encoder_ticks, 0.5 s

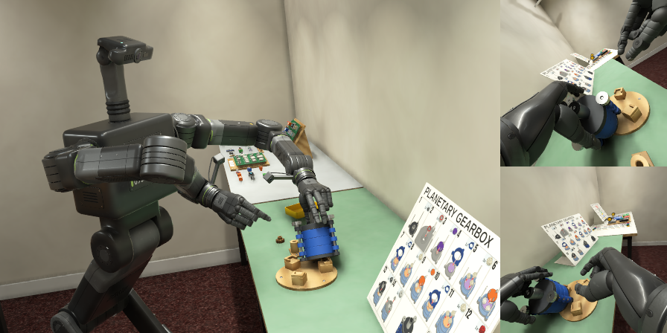R joints 99 1 -119 123 -154 112 8, 430 40 163, 70 44 -56, 64 -73 23, 10, tips 15 29 125, 15 65 126, 7 44 75, -10 40 66, -21 39 60. L joints 65 62 -79 107 82 -14 -7, 514 154 109, 32 -39 -86, -60 62 -51, 96, tips 15 12 123, 24 -106 124, 7 -106 126, -10 -40 66, -22 -39 60. Torso joints 293. Base. Camera 1139 -1040 628, -55 80 -24, 84 53 -12
3177,2062,693,3451,291,3324,2142,10,15,29,125,15,65,126,7,44,75,-10,40,66,-21,39,60,2786,2752,1150,3271,2983,1890,1971,96,15,12,123,24,-106,124,7,-106,126,-10,-40,66,-22,-39,60,293,0,0,2048

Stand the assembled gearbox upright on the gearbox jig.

3177,2062,693,3451,291,3324,2142,10,15,30,125,15,64,126,7,44,75,-10,40,66,-21,39,60,2782,2746,1149,3266,2975,1894,1974,96,15,12,123,24,-105,125,7,-106,125,-10,-40,66,-21,-39,60,293,0,0,2048
